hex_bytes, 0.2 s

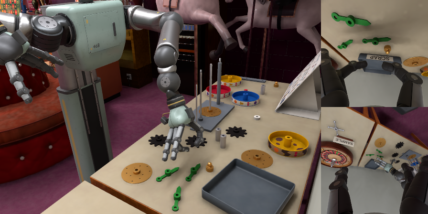R -331 221 645, 50 87 2, 9 -7 99, 126, tips 0 -76 145, 23 103 129, 0 74 147, -23 103 129. L 75 494 704, 28 87 -41, 74 7 67, 31, tips 0 25 129, 23 -101 130, 0 -23 131, -23 -103 129. Base. Camera 1385, -3 43 90, 100 6 0

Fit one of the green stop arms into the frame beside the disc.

8047FE7FF8008008000008008008008008008008008008008008008008657A0932800800800C18800800800800800800800800800800800800800800800
